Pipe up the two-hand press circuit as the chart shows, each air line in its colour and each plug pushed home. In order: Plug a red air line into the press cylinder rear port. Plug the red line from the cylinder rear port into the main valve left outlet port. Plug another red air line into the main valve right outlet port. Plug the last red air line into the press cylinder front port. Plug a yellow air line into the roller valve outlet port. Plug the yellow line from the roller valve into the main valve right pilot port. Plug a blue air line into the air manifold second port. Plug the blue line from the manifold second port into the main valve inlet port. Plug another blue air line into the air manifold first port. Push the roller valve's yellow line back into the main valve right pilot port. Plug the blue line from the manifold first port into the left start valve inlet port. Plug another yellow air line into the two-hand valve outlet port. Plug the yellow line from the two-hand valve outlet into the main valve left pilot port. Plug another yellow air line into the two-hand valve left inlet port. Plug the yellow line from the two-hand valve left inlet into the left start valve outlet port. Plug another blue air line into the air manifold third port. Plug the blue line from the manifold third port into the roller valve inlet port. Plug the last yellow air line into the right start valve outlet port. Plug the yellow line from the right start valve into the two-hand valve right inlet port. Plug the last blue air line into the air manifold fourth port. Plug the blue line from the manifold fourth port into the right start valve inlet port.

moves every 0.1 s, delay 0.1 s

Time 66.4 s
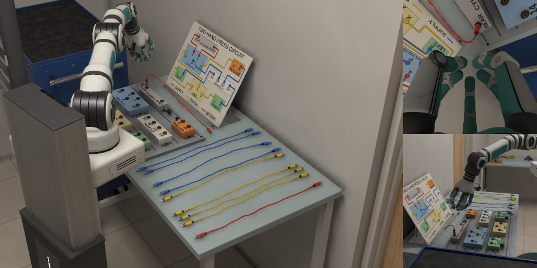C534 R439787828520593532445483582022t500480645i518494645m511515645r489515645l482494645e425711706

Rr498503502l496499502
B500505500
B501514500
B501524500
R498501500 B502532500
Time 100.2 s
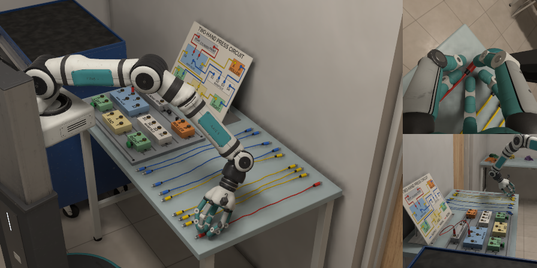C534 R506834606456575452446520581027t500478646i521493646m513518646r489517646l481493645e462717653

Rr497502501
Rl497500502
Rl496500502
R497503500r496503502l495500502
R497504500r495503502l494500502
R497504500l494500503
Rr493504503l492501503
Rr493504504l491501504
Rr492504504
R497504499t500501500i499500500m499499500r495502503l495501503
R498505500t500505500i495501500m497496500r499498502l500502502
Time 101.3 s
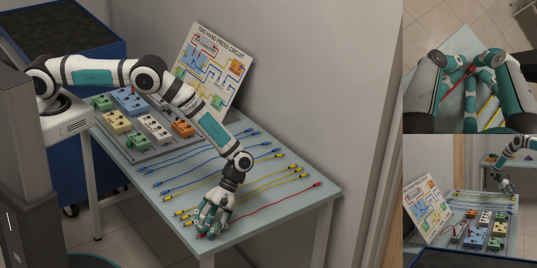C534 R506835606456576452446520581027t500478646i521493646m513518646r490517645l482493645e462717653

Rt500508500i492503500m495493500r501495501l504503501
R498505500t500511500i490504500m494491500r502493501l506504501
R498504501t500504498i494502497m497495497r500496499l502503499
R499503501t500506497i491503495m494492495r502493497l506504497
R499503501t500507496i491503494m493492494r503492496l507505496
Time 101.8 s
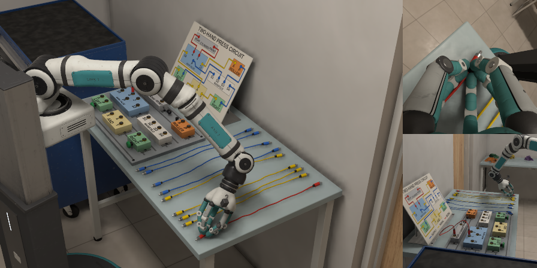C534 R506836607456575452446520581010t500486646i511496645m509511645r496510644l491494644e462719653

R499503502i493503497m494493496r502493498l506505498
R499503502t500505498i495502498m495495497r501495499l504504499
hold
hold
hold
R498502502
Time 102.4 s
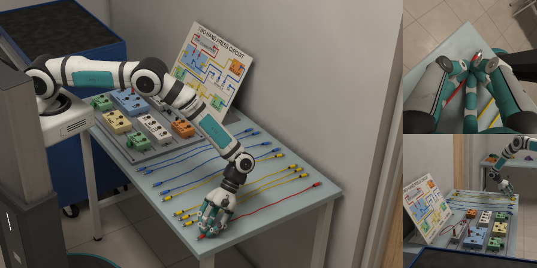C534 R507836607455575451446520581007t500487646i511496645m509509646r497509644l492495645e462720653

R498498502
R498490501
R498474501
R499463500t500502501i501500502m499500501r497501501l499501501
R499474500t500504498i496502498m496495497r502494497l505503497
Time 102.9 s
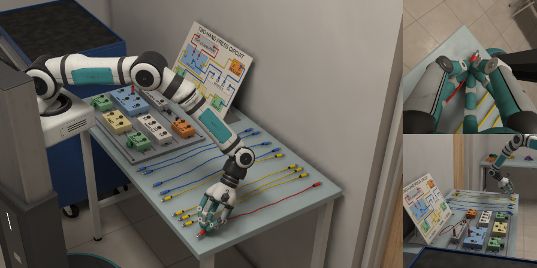C534 R507827608456576452445520581008t500487646i510497645m508510646r495510646l490496646e461711654

R498491500t500505497l506503496
Rt500502500i499500501m498498500r500498501l501501501
Rt500506497i495502497m495494496r502494496l506503496
hold
Rt500502500i500500501m498498500r500498500l501501500
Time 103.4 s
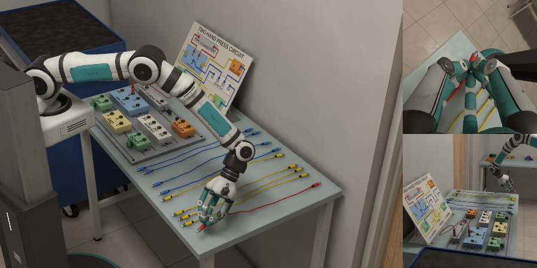C534 R507825608455575452446520581007t500488646i509497645m507509646r495510646l490496646e460709654

R500497501500500499500t500506497i494502497m495494496r504493496l507503496
R505484505499499497500
R511468510498499495500t500502499i500500501m499499499r500498500l501501500
R516455515496499491500i501500501
R519447518494500488500m499499500r499498500
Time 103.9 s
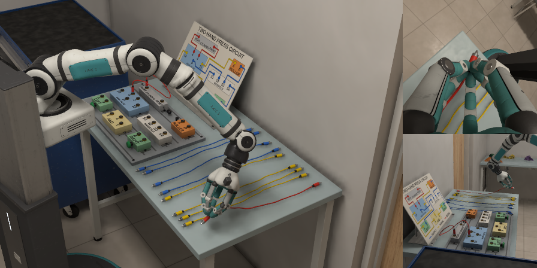C534 R512813611463577448446527580009t500488647i510497647m507510647r494511647l489496647e458699658

R520443519493501485500r500496499
R520443519493501484500
R520443519494502483500l503502498
R521443519494502482500r501495498
R521443519495503481500
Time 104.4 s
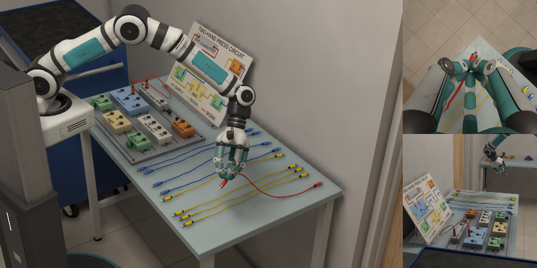C534 R525782622486578439461552576009t500487648i510497647m507510648r493510648l489496648e448678667

R520443519496503479500r501495498
R520443518497503478500r501495498l504503498
R520443519497503478500
R519444522498503478500r501494497
R516448528500502479500l504504497
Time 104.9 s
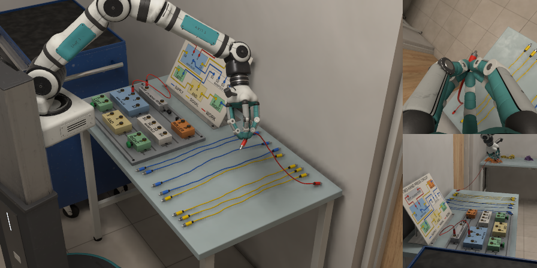C534 R537751633514574435491567574008t500487648i510497647m508510648r494510648l489496648e435664673

R507459539501500482500
R497472551501498485500r501494497l505504497
R489485559502496487500
R484495561503495489500r501493497l505505497
R483499560504495490500
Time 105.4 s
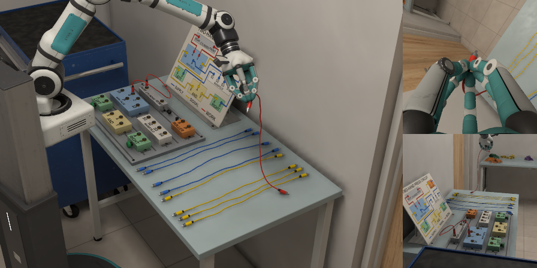C534 R537738661538569438506565576008t500487648i510497647m508510648r494509647l489496647e421654681

R483499560505495490500
R483500560506494490500r501493496l505505496
R483500560506494490500
R483499560508494490500
R483500560509494490500l505506496
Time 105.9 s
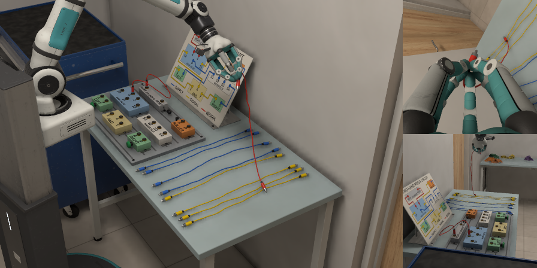C534 R528738696557566451510554584008t500487648i510497647m508510648r494509647l490496647e410650688

R483500559510494490500r501492497
R484500560511494491500l506506497
R484499559511494492500
R483500559512494492500
R482501558513494493500r501492496l506507496
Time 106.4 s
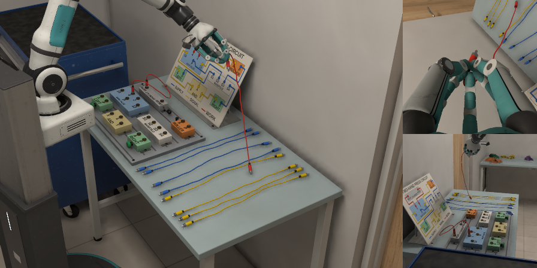C534 R520738730573562471508535593008t500487648i510497647m508510648r494509647l490496647e404649694

R479503557513494494500
R473510552512494497500
R466517546510493499500r501491496
R459522538509494500500
R455526531509494502500l506507495
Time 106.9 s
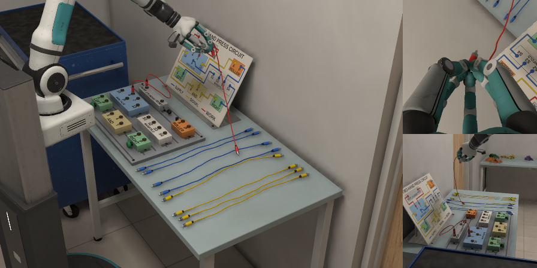C534 R503745759578562492499515599008t500487648i510497647m508510648r494509647l490496647e399649700

R453529528508494503500r501491495
R453530527507494504500
R454530528507494505500
R454529528507494505500
R454529528507494505500r500491496
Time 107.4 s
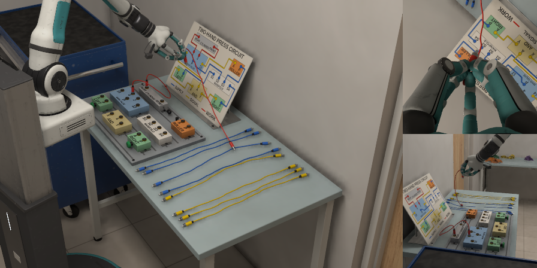C534 R477762776574567509488500599008t500488648i510497647m508510648r494509647l490496647e395650705

R454530527506495505500r500490496l506508496
R454530527506495506500
R453530527505494506500
R455531527504494506500r500490495
R457534527504495506500
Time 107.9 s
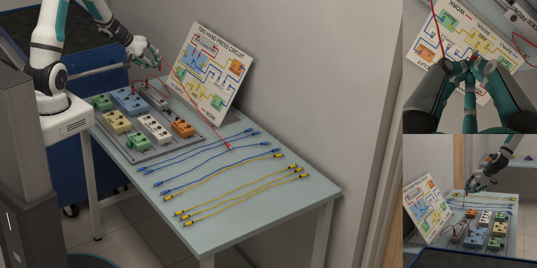C534 R451779793565572523478489597008t500488648i510497647m508510648r494509647l490496647e390655717

R461540524503496506500l506508495
R466544520502497506500
R474544515501499506500r500489495
R481540511501500505500
R485534508500499504500
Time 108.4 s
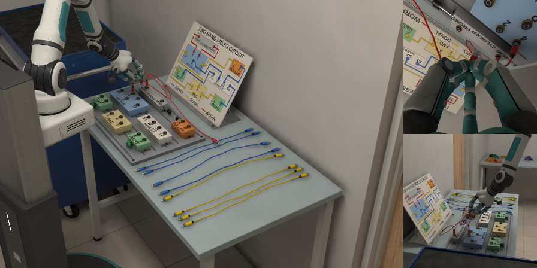C534 R434803804557578527477484596008t500488647i510497647m508510648r494509647l490496647e388667734

R488526506499498502500
R494514503l507508495
R498504499
hold
Rr500488495
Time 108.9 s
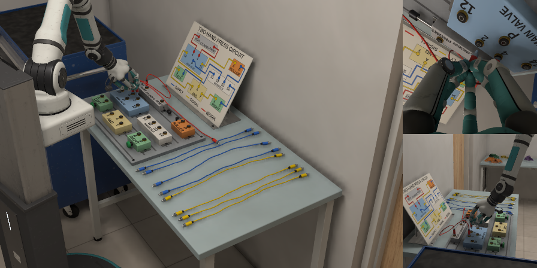C534 R431811805555579527476485596008t500488647i510497647m508510648r494509647l490496647e388673739

hold
Rl507509495
hold
R501499498
hold
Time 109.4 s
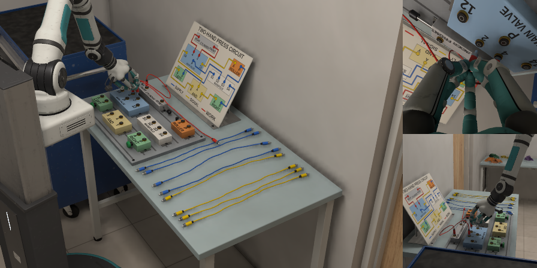C534 R431811805555579527476485596008t500488647i510497647m508510648r494509647l490496647e388672739

Rr500488494
hold
hold
R499502496499499501500
R498505494499498503500
R500506497
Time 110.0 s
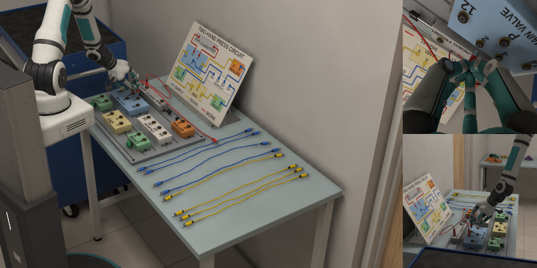C534 R431812805554580527475485596008t500488647i510497647m508510648r494509647l490496647e388673739

R503505502r500487494
R502505502
R500504499
R499502497l507510494
hold
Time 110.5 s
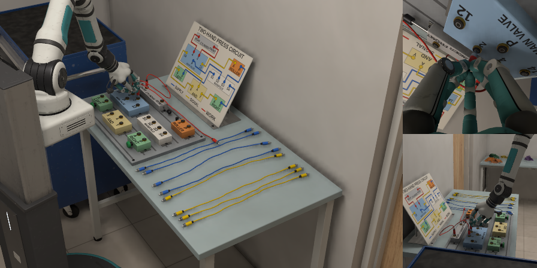C534 R431815805553581527474485595008t500488647i510497647m508510648r494509647l490496647e389674740

hold
Rr500487493
R501500498499500501500
R501500497497500506500l508510494
R502499498494500511500
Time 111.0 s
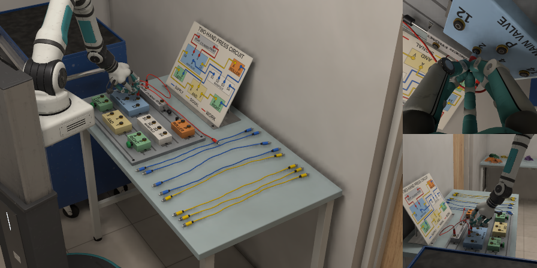C534 R431815805552582526474486596008t500488647i510497647m508510648r494509647l490497647e390674740

R502499498493500513500
R501499499494500512500r500486493
R500500499495500510500
R500503499497500506500
R500506498
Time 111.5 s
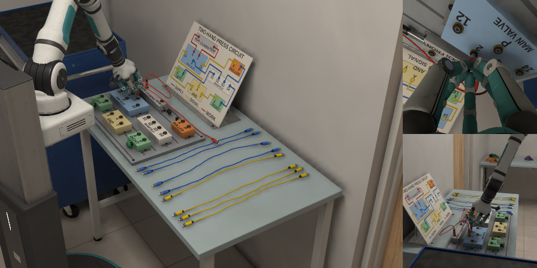C534 R431814805534592517477490597008t500488647i510497647m508510648r494509647l490497647e394673738

R500508497
R500509496r500485493
R500510496
R500510497r501485493
Rl508510494
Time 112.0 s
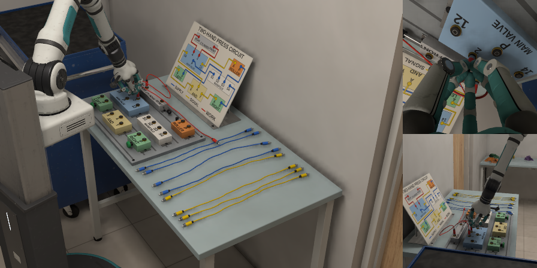C534 R431816805534592517477490597008t500488647i510497647m508510648r494509646l490496646e395674739

R500505497
R500501497
R500497497
R500495498500500501500r501485493
R500494498
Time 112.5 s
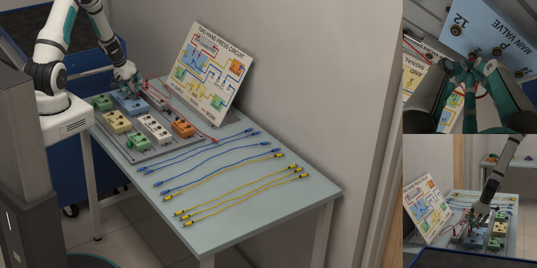C534 R431816805534593517477491597008t500488647i510497647m508510648r494509647l490497646e395673738

Rl508511494
hold
hold
R499498499t500500499i502499499m500500499r499487493l506510494
R499499499t500496499i505498499m502503499r496491493l501509494
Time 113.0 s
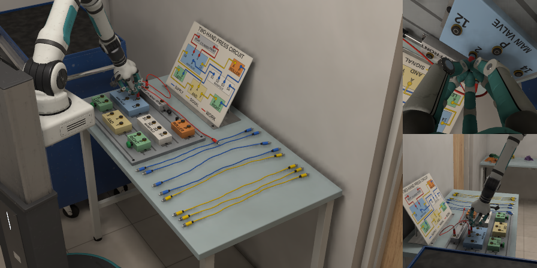C534 R431815805533593517477490597008t500487647i511497647m508510648r494508647l490497647e395673738

R500499499t500493499i508497500m504506499r493495494l497507495
Rt500491499i510497500m505507499r491499494l492506495
Rt500493500m504506500r491500496l492505496
R499497498r492501497l492504497
R498497497r493501499l494503498
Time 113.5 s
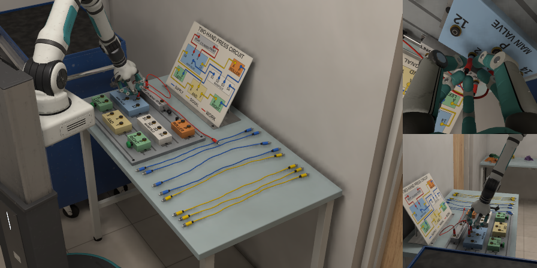C534 R431816805533593517477490597024t500478646i521493646m513517647r487511642l482497643e395673738

R497497497r494502501l495502500
R497498497r496503502l496501502
R497499497r498504503l497499503
Rr501504503l499498503
Rr504504503l500497503
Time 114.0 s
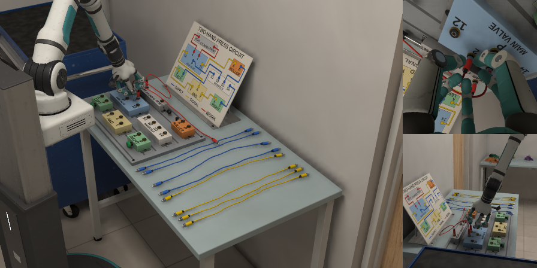C534 R430815804533593517477490597030t500477647i522493646m513518647r482516644l476498645e394673738

Rr505502502l502496502
hold
Rl502498500
R500489498501500500500
R501472497503500499500
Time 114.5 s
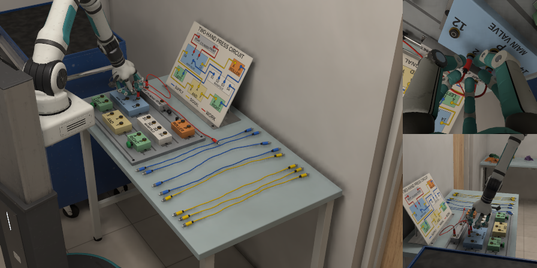C534 R430814804533593518477490597028t500477647i522493646m513518647r487518646l478494647e394672737

R502456496503497497500
R504445495499491493500
R514446489493487491500
R529456480488486490500
R542471473482486490500
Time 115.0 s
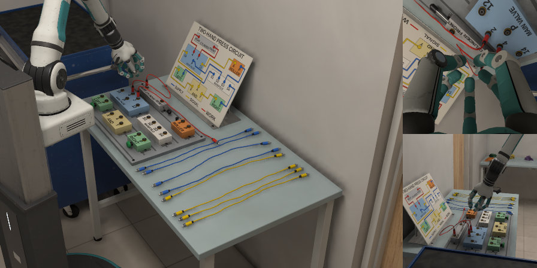C534 R437788799541589518459500591028t500477647i522493646m513518647r487518646l478494647e391657721

R549488468476487492500
R552500466473487495500
R553507466471486498500
R553511466469486501500
R552515466469486504500
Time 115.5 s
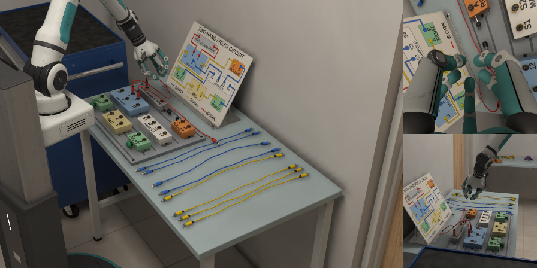C534 R465787781546587485438544565028t500477647i522493646m513518647r487518646l478493647e402663724

R552517467470487508500
R552518466472488512500
R552518466475489515500
R552518466478490516500
R549523467481490517500
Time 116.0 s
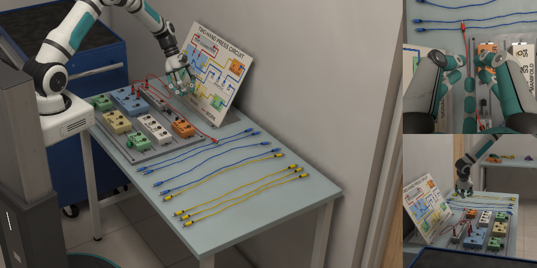C534 R493797762533581451415548523028t500477647i522493646m513518647r487518646l478494647e423682730

R545531470484491519500
R535537477487492518500
R523541485490492515500
R512539491493493511500
R506533495496496506500
